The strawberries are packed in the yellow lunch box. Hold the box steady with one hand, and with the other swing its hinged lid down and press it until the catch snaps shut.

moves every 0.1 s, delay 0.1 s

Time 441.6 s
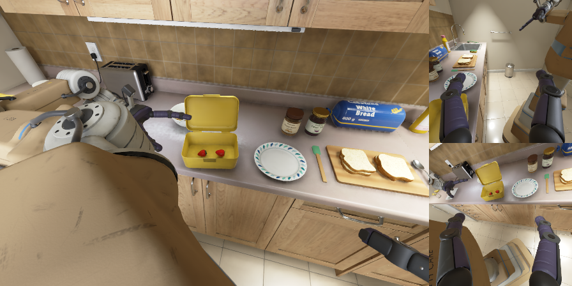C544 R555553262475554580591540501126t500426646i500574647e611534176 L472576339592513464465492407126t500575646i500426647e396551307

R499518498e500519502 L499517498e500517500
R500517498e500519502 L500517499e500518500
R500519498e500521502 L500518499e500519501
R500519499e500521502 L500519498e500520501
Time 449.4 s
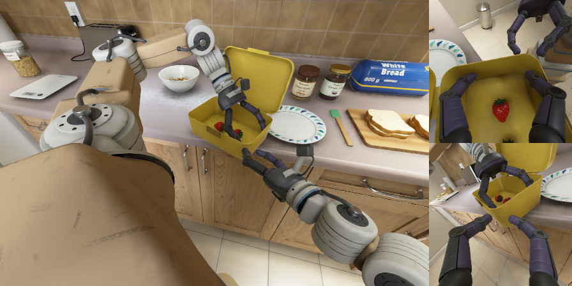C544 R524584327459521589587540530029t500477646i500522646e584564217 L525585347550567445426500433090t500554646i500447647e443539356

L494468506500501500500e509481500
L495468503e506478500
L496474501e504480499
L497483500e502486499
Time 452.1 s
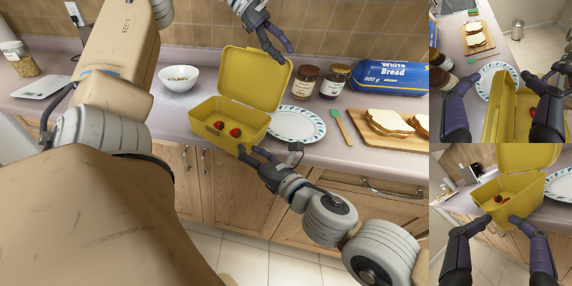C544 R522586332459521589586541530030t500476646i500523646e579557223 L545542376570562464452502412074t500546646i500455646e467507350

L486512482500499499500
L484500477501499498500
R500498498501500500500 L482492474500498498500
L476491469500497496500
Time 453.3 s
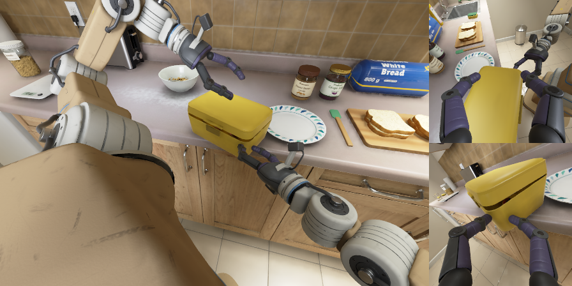C544 R522586333459520589586540531030t500476646i500523646e580558223 L509552353580553473462510408074t500546646i500455646e421545344

R500498499 L461525500505505502500e474495476
Re498497503 L466528499505504501500e475493475
L474529498504503501500e479491476
R499497499 L483524496503502501500e486491480
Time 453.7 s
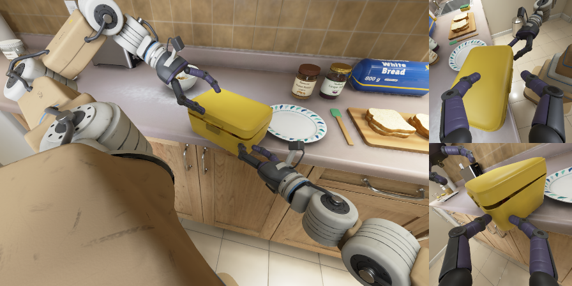C544 R522586333459520589586540531030t500476646i500523646e580558224 L494563354578556472457516411074t500546646i500455646e409545333

L491519495e490495489
L497513496e495498494
Re498504500 L498510497e496497495
R499498500 L498510497e497497496
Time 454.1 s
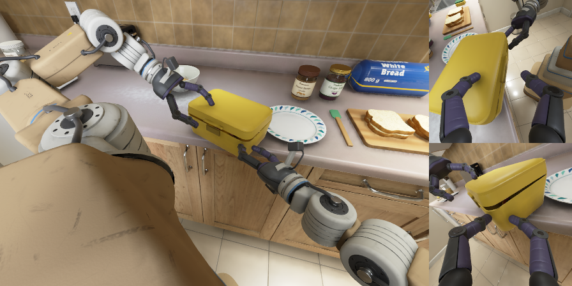C544 R522586333459520589586540530030t500476646i500523646e580557224 L490571353577557472456517412074t500546646i500455646e404542327

R499499501e496506501 L498512497e498497497
R498499501e496506501 L498510497499500501500i500501501e499498498
hold
Li500505502
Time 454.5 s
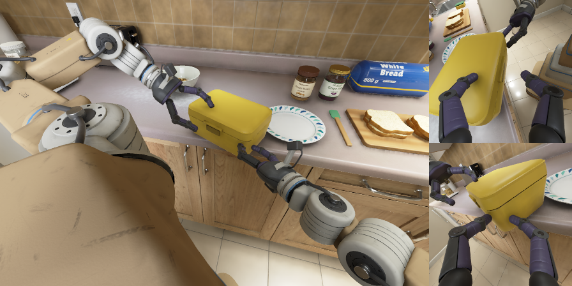C543 R522587334459520589586540530031t500476646i500523646e579560225 L489573353579556473455521413079t500546646i500450645e402542325

Li500506502
Ri500500501 Li500507502
R500499497t500487500i500514501 L500502500i500508502
R504498489t500475500i500530500e510492496 L501493499i500508502
R509496479499500499500t500467500i500538498e520487488 L509485497496500505500i500508501
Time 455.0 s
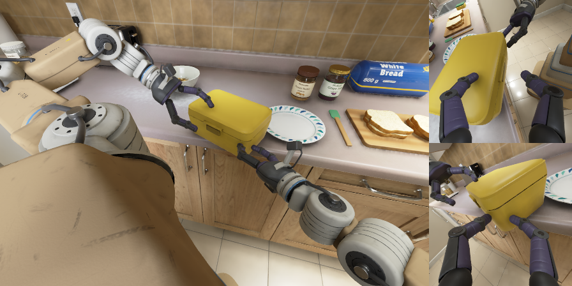C543 R522587334459520589586540530037t500473646i500526647e579560224 L489573353579556474455522413077t500546646i500451646e402542325

R514493468498501499500t500464500i500537499e526485482 L522478492497501505500
R516490461496501498500t500476500i500525499e528482478 L536481487498503506500i500499499
R517489460493501497500e526475478 L545489485499504508500i500496499
R517487460491502497500t500494499 L551495486499505508500
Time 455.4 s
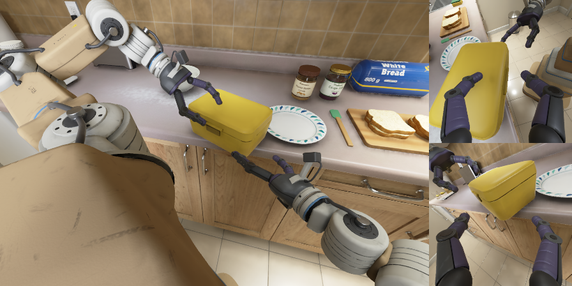C544 R528584319461525589588539527126t500429647i500573646e593550214 L501566349573561469451514414071t500546646i500458647e412539337

R516487462491502497500t500496499 L552497487499505508500
R513489467492502497500t500498500 L552497486499505508500
R510491474493502497500 L552496485500505508500
R506494483 L550500486500505507500
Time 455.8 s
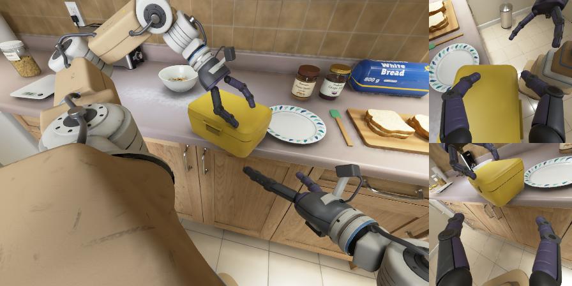C544 R534580306465536586590539520126t500424646i500574646e599541206 L520566345563569463444507417074t500546646i500455647e429537350

R503496492498500499500t500501500 L545507487500504506500e554493515
L534517489500503505500e536493508
L517525493
L503524498
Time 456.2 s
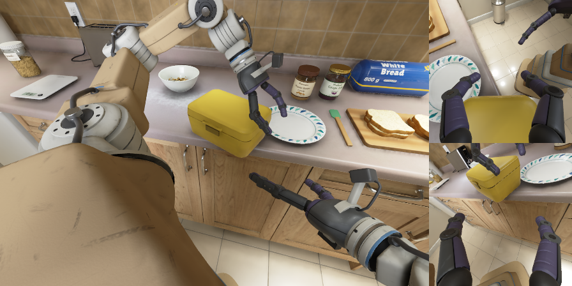C544 R536579302466540585591538518126t500426646i500574646e599537204 L538570340553574459439500421075t500546646i500455647e451534357

L493515504
L490505510500497499500
L491501517500494500500
L493499523500492500500
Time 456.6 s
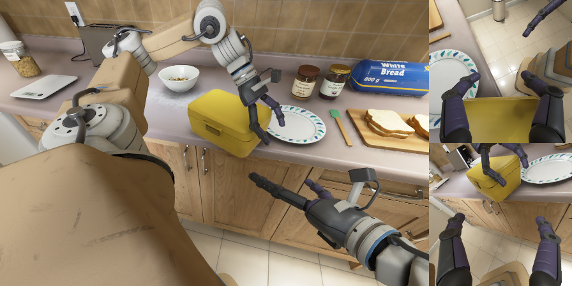C544 R536579302466540585591538518126t500426646i500574646e600537204 L538577342554574460440500420075t500546646i500455647e448536357

L494498526500490500500
L493499526501489500500
L492499526501489500500
L491498525500490500500
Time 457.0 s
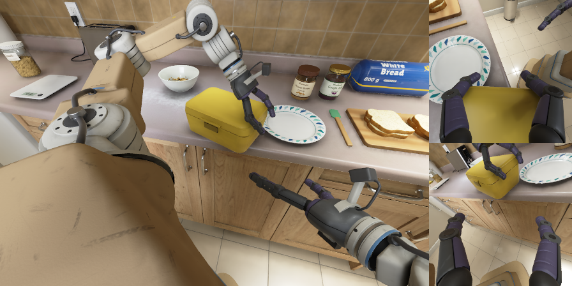C544 R536579302466540585591538518126t500426646i500574646e600537204 L535577353559574467451500413075t500546646i500455647e445537356

L491498526500489500500
L490498525501489500500
L488498525501489500500
L488499522500490500500
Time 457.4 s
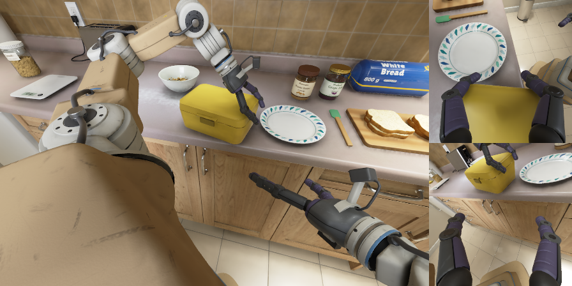C544 R536579302466540585591538518126t500426646i500574646e600537204 L531577365563574477466500406075t500546646i500455647e441537355

L488499519500491500500
L491499513501494500500
L496499505501497500500
hold
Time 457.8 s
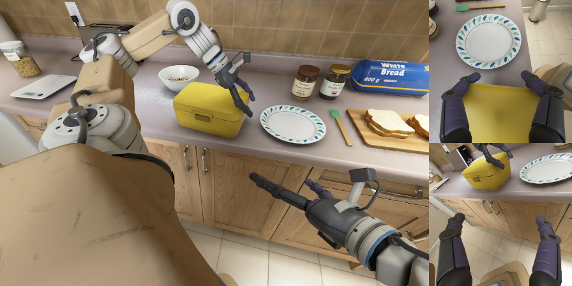C544 R536579302466540585591538518126t500426646i500574646e600537204 L527577374565574486478500402075t500546646i500454647e438537354

L500498498
hold
L502494497t500513500i500488500
L506487495t500529498i500476500
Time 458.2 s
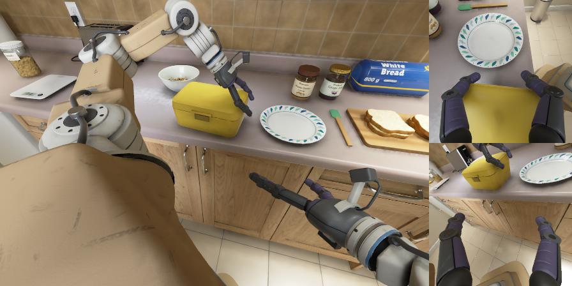C544 R536579302466540585591538518126t500426646i500574646e600537204 L527577374565574486479500402076t500547646i500454647e438537354

L508477491500500498500t500524500i500474500
L506469484500501496500t500512500
L499466477501502494500t500504500
L490467471501502491500t500503500
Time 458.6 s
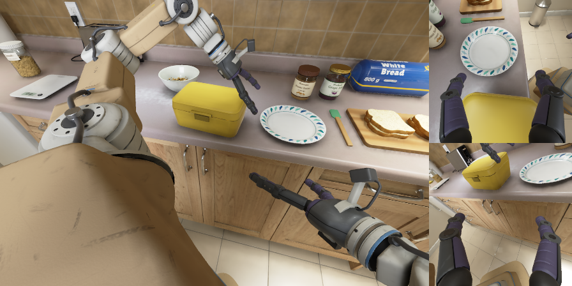C544 R536579302466540585591538518126t500426646i500574646e600537204 L529567370568572486478501402126t500573646i500426647e439536354

L484469468501502489500t500501500
L482470468500503489500
L484473471500503489500
L488480477500503492500e481508489
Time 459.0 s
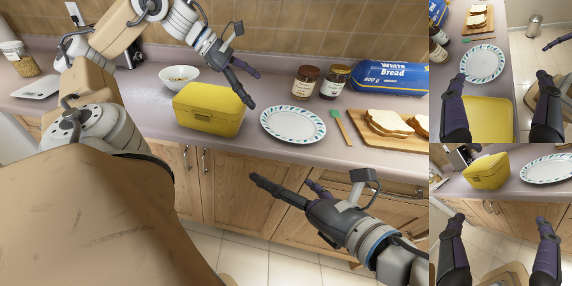C544 R536579302466540585591538518126t500426646i500574646e600537204 L524554357578561485476507403126t500575646i500426647e427537349

L492487485500502495500e492507494
Le498505500
L499497497
hold
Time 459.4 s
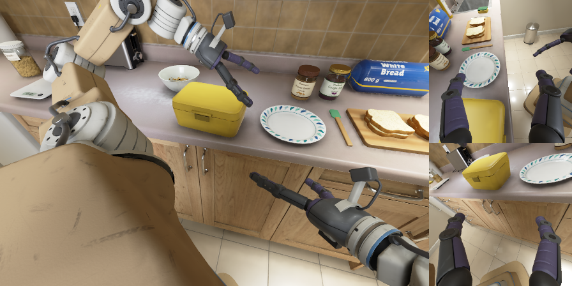C544 R536579302466540585591538518126t500426646i500574646e600537204 L521550352581556484475509404126t500574646i500426647e422539345

hold
hold
hold
hold
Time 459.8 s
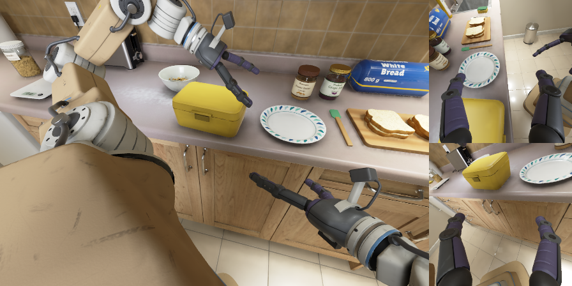C544 R536579302466540585591538518126t500426646i500574646e600537204 L521550352581556483475508404126t500574646i500426647e422540345

hold
hold
hold
hold
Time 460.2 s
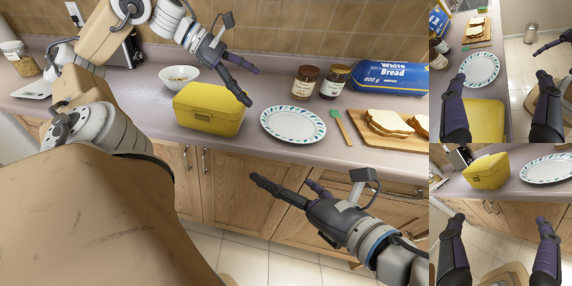C544 R536579302466540585591538518126t500426646i500574646e600537204 L521550352581556483475508404126t500574646i500426647e422540345

done
